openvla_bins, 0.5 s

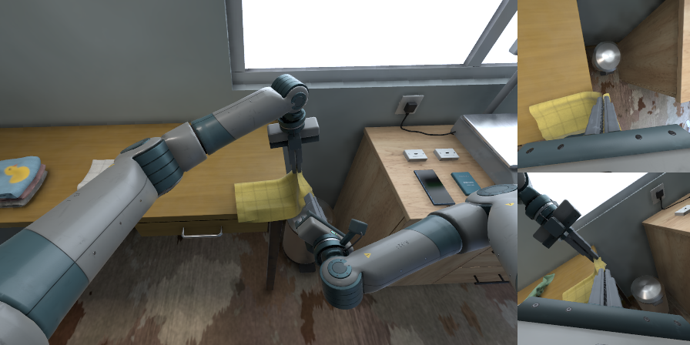R 140 73 685, -4 -49 87, 78 53 33, 2. L 115 -14 770, 18 64 75, 98 -15 -11, 4. Base. Head -3 49. Camera 1488, 0 -66 -75

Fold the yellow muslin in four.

99 124 121 131 162 67 0 105 127 125 130 148 110 12 128 128 128 128 128
